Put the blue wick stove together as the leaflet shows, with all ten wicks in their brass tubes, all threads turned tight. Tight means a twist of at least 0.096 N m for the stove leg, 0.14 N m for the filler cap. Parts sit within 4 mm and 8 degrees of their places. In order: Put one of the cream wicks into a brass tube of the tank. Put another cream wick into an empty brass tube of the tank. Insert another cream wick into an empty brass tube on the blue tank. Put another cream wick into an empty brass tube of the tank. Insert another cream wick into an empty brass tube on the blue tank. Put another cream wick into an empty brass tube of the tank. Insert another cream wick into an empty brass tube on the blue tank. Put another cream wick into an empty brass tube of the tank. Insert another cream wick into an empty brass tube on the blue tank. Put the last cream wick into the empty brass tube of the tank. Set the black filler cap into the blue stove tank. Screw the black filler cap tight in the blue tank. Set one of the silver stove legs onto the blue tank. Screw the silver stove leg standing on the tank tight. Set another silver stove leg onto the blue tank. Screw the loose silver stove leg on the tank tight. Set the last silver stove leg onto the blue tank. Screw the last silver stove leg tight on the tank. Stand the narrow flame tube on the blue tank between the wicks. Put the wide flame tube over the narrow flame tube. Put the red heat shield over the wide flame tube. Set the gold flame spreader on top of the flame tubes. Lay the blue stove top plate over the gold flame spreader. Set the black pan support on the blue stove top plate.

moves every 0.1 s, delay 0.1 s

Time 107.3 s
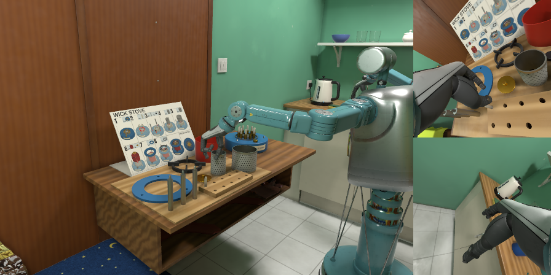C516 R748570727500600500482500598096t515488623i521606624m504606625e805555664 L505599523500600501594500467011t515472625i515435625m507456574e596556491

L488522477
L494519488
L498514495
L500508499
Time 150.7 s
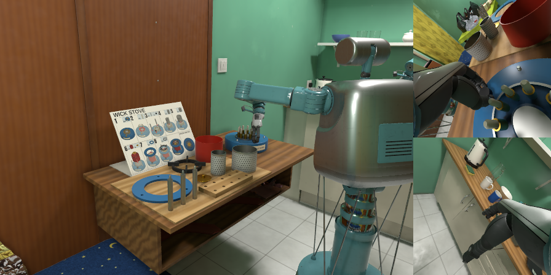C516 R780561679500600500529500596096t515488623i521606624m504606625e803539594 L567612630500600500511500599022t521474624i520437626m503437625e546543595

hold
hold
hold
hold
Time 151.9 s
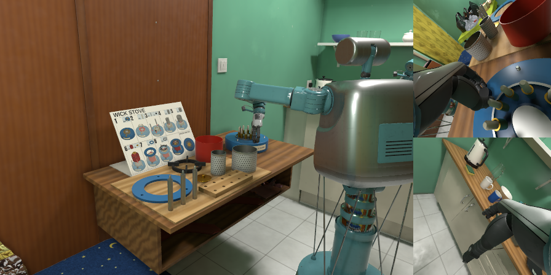C516 R780561679500600500529500596096t515488623i521606624m504606625e803539594 L567612631500600500511500599029t520477624i520434626m503433625e546543595

Lt495505500i501493499m501496500
Lt496503500i501499500
Lt497503500
Li500502500
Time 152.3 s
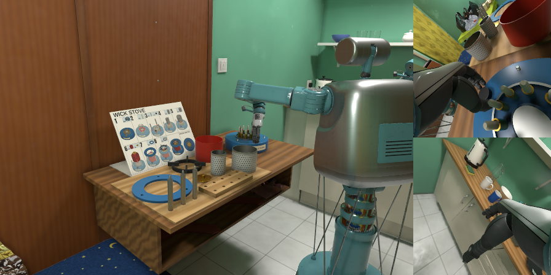C516 R780561679500600500529500596096t515488623i521606624m504606625e803539594 L567612631500600500511500599040t515482624i521426625m504427625e546543595

Lt500500501
hold
Lt501499500
L500496500
L500488500
L500478500t501495500i500504500m500504500
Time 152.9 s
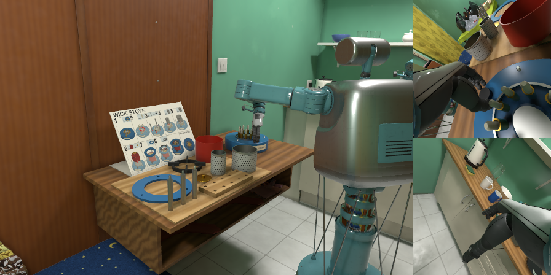C516 R780561680500600500529500596096t515488623i521606624m504606625e803539594 L567611630500600500511500599040t515481624i521427625m504427625e546543595

L500471499500499500500e499487496
L499472499500495500500t500495500e499486495
L499482498499488500500t500495499i500502499m500502499
L498490497499483500500t500499500i501500500m499500500
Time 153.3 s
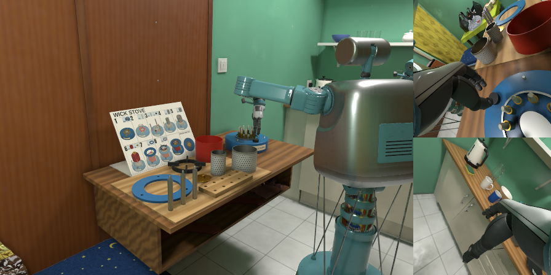C516 R780561680500600500529500596096t515488623i521606624m504606625e803539594 L567600630500600500506500600031t515476624i521431625m504431625e545538593

L497494494500481500500i500499500m500499500
L495493491500480500500i500499501
L493493488500481500500
L492493487500481500500
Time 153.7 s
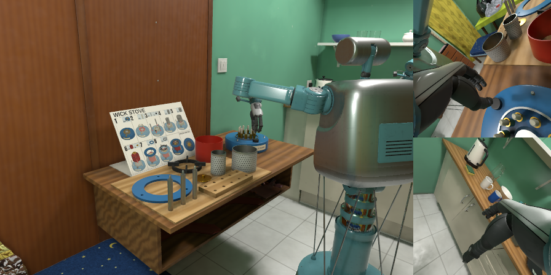C516 R780561679500600500529500596096t515488623i521606624m504606625e803539594 L565597627500600500478500598031t515476624i521430625m504430625e543538588

L491493485500481500500
L490493482500480500500
L489493480500480500500
L488493479500481500500
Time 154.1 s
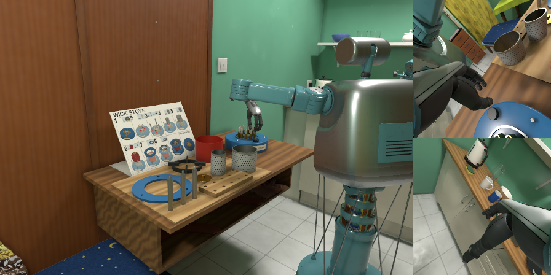C516 R780561680500600500529500596096t515488623i521606624m504606625e803539594 L561594620500600500451500587031t515476624i521431626m504430625e539539578

L487493477500481500500
L486493475499481500500
L485493474499481499500
L484494473500481500500
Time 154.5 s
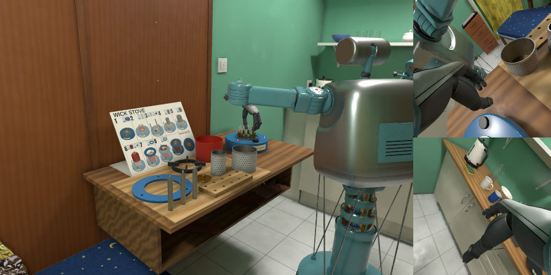C516 R780561679500600500529500596096t515488623i521606624m504606625e803539594 L556591610500600500428500570031t515476624i521431626m504430625e536542563

L483494471500481500500
L482494470500480500500
L482494469499480500500
L482494468499481500500
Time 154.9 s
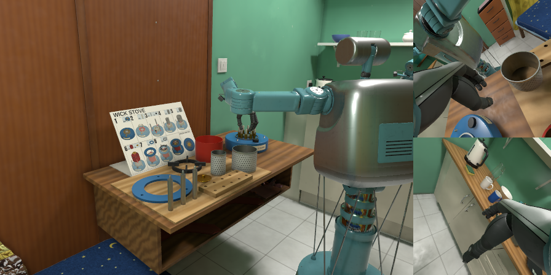C516 R780561679500600500529500596096t515488623i521606624m504606625e803539594 L548588598500600500411500546031t515476624i521431626m504430625e536547546

Re500500499 L481494467500481500500e510507464
Re500501500 L480494466500481500500e512500464
L480494465499481500500e514496465
L480495465499481500500e515496467
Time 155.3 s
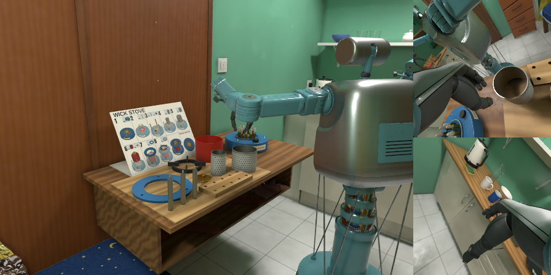C516 R780561679500600500529500596096t515488623i521606624m504606625e803539594 L540585583501600500402501519031t515476624i521431626m504430625e541550530

L480495465500481500500e516496469
L480495465500481500500e516493472
L480496465499481500500e515488476
L480496465499480500500e516484477
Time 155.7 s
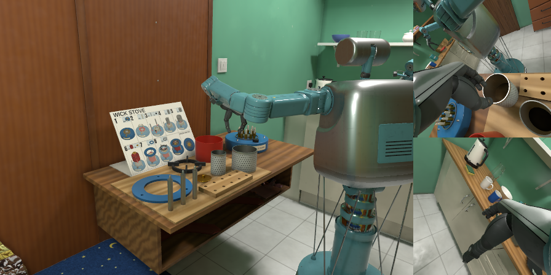C516 R780561679500600500529500596096t515488623i521606624m504606625e803539595 L532583568501600500400501490031t515476624i521431626m504430625e547548517

L479496464499480501500e517479479
L483497471500484501500e513481485
L491499485
hold
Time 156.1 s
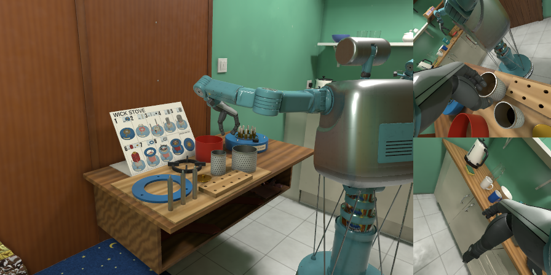C516 R780561679500600500529500596096t515488623i521606624m504606625e803539594 L524582555500600500406500466031t515476624i521431626m504430625e554541509

hold
hold
L492498486500492500500e505490496
L484498471500484500500e511481492
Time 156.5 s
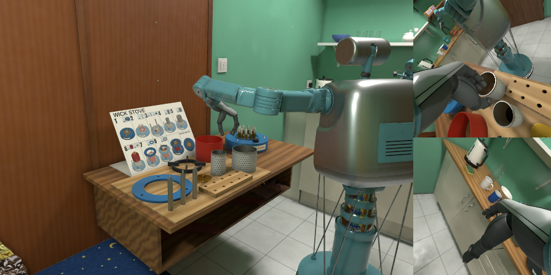C516 R780561680500600500529500596096t515488623i521606624m504606625e803539594 L523582554500600500406500465031t515476624i521431626m504430625e554540508

L480497464500480500500e511481492
L480497465500480500500e508489494
L480498466500481500500
L481500467499481500500
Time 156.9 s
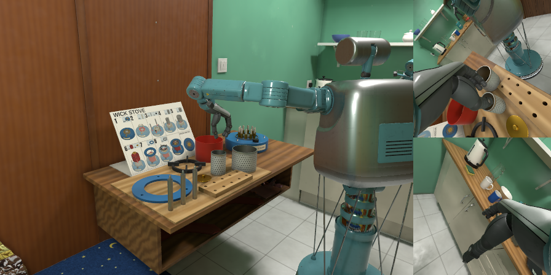C516 R780561679500600500529500596096t515488623i521606624m504606625e803539594 L515581540501600501420501440031t515476624i521431626m504430625e558534505

L482500468499480501500
L482500469499480501500
L483500470500481500500
L483501472500481500500
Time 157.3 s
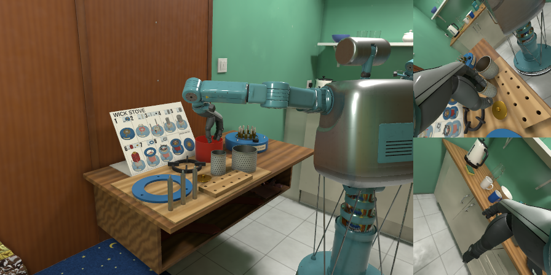C516 R780561679500600500529500596096t515488623i521606624m504606625e803539594 L507581526500600500441500419031t515476624i521431626m504430625e559534504

L484502473499481500500
L485502474499481501500
L486503475499481501500
L486503476499480500500
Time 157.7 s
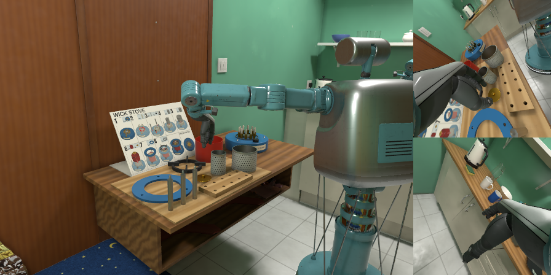C516 R780561679500600500529500596096t515488623i521606624m504606625e803539594 L501581515500600500466500406031t515476624i521431626m504430625e556536506

L487504479500480500500
L489505481500481500500
L490505483499481500500
L491506484499481500500
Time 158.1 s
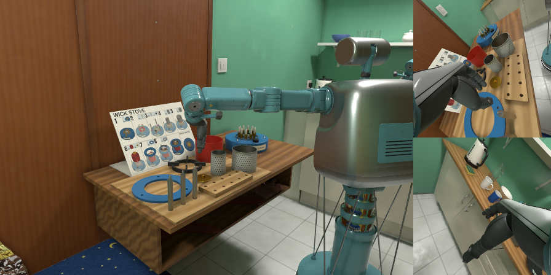C516 R780561679500600500529500596096t515488623i521606624m504606625e803539594 L496583506501600501495501400031t515476624i521431626m504430625e553539509

L492507486500481501500
L493507488500481501500
L495507491499481500500
L497508494500482500500
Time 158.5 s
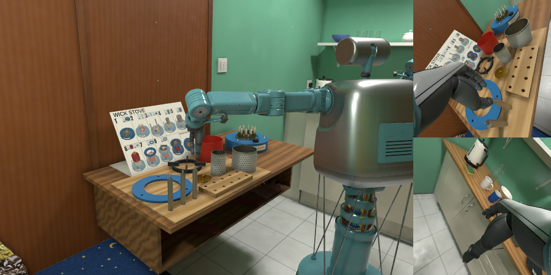C516 R780561679500600500529500596096t515488623i521606624m504606625e803539594 L492586500500600500523500403031t515476624i521431626m504430625e556541506

L498507497500485501500
L499507498500488501500
L499507499500493500500
L500508499500497500500
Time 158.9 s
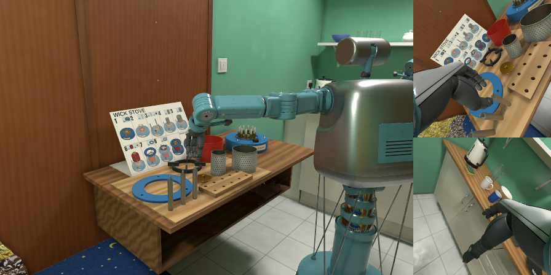C516 R780561679500600500529500596096t515488623i521606624m504606625e803539594 L492589499500600500543500410031t515476624i521431626m504430625e564542498

L499506500
hold
L500500500
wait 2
L501506500e501500499
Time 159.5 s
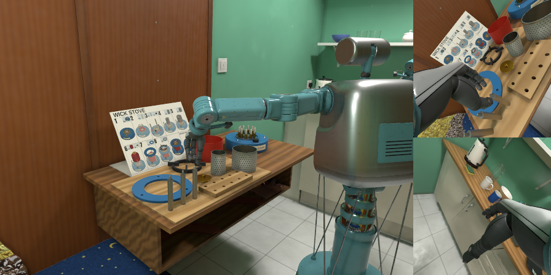C516 R780561680500600500529500596096t515488623i521606624m504606625e803539594 L491591499500600500544500410031t515476624i521431626m504430625e565543497

L501512501e501502499
L500517501501500500500
L500519500
L500520500
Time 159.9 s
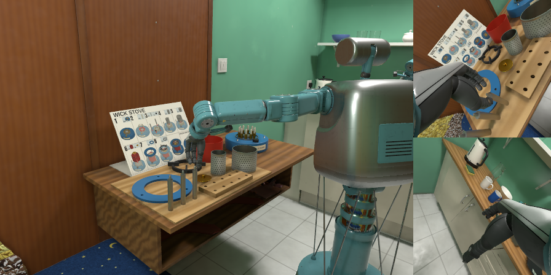C516 R780561679500600500529500596096t515488623i521606624m504606625e803539595 L492596499500600500544500410031t515476624i521431626m504430625e565545497

L500518500t500497500i500503500m500503500
L500514500t500495500i500506500m500505500
L500509500t500495500i500506500
L500505500t500496500i500506500m500505500
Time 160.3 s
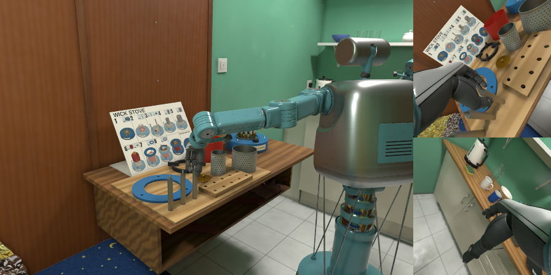C516 R780561679500600500529500596096t515488623i521606624m504606625e803539595 L492603499500600501544500410026t515473624i521433626m504433625e565549497

Lt500496500i500506500m500505500
Lt500496500i500506500m500505500
Lt500496500i500506500m500505500
Lt500501500i500502499m500505500
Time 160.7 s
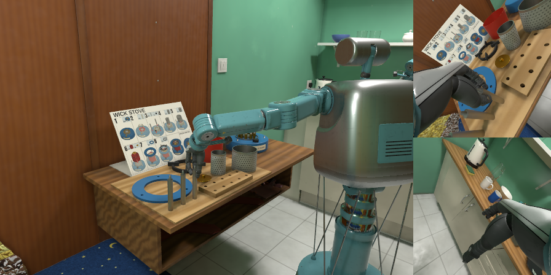C516 R780561680500600500529500596096t515488623i521606624m504606625e803539595 L492604499500600500544500410014t515469624i521440626m504439625e565550497

Li500501499m500505500
Lt500494499i500505499m500500499
Lt501487497i500508498m500500499
Lt501485496i499509497m500501498
